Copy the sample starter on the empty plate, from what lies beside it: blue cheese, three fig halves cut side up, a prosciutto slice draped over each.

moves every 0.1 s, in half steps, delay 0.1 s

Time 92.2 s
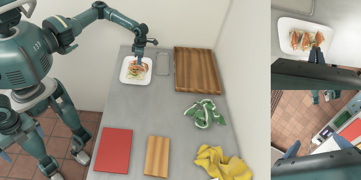C547 R411669341501600500564500577110e344625308 L512701495500600500486500401004e453642542

hold
hold
hold
hold
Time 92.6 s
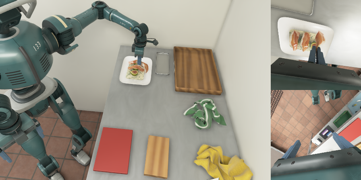C547 R411669341501600500564500577110e344625308 L512701495500600500486500401004e453642542

hold
hold
hold
hold
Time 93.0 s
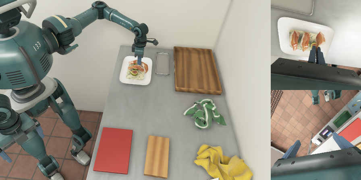C547 R411669341501600500564500577110e344625308 L512701495500600500486500401004e453642542

hold
hold
hold
hold
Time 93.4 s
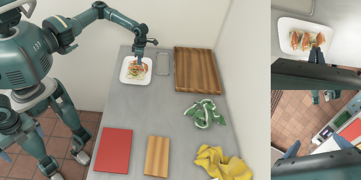C547 R411669341501600500564500577110e344625308 L512701495500600500486500401004e453642542

hold
hold
hold
hold
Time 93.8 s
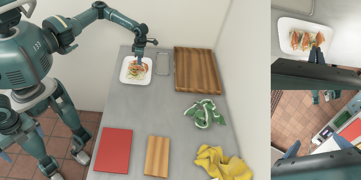C547 R411669341501600500564500577110e344625308 L512701495500600500486500401004e453642542

hold
hold
hold
hold
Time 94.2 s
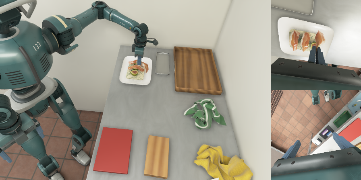C547 R411669341501600500564500577110e344625308 L512701495500600500486500401004e453642542

hold
hold
hold
L485518500500492500500
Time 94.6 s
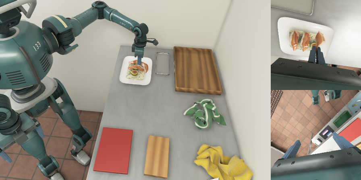C547 R411669341501600500564500577110e344625308 L512701495500600500486500401004e453642542

L473538501500486500500
L464548503500482500500
L462548505500484500500
L460540504500490500500e475504510
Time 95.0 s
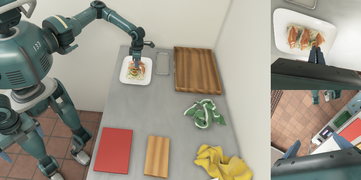C547 R411669341501600500564500577110e344625308 L507708495500600500495500400004e450642543

L460534504500494500500e472504511
L466528504e477502509
L474524504500500500526e487504503
L487514501
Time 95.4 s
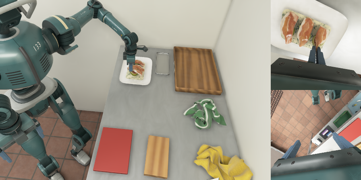C547 R411669341501600500564500577110e344625308 L498716496500600500500500400004e444643546

hold
L500500500
hold
hold
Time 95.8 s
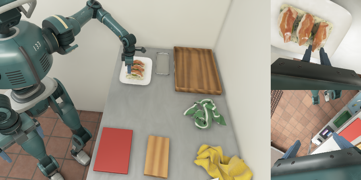C547 R411669341501600500564500577110e344625308 L496717496500600500500500400030e443643546

hold
hold
hold
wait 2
L500474500
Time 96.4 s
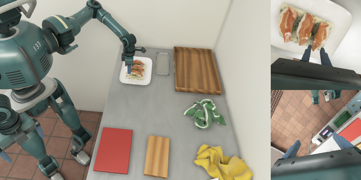C547 R411669341501600500564500577110e344625308 L497717496500600500500500400030e443643546

L498446499
L490422497
L483408495500500500540e480508505
L477404494502500501540e484512504
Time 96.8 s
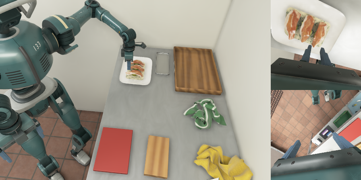C547 R411669341501600500564500577110e344625308 L495704496500600500500500400030e439643547

L471412492502500501540
L475432493500500500538
L481452495
L490474497
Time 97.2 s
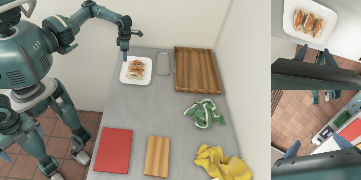C547 R411669341501600500564500577110e344625308 L490687494501600500500500400065e437644547

hold
L500500500
hold
hold
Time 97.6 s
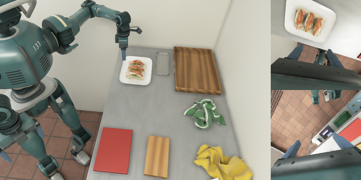C547 R411669341501600500564500577110e344625308 L489685494501600500500500400080e438644547

hold
hold
hold
hold
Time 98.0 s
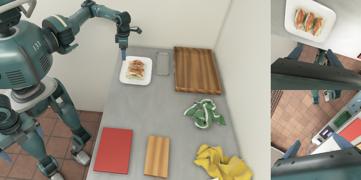C547 R411669341501600500564500577110e344625308 L489685494500600500500500400080e438644547

hold
hold
hold
hold
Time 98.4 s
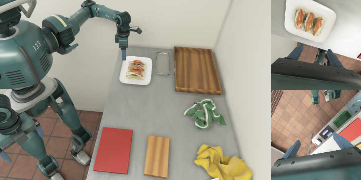C547 R411669341501600500564500577110e344625308 L489685494500600500500500400080e438644547

done
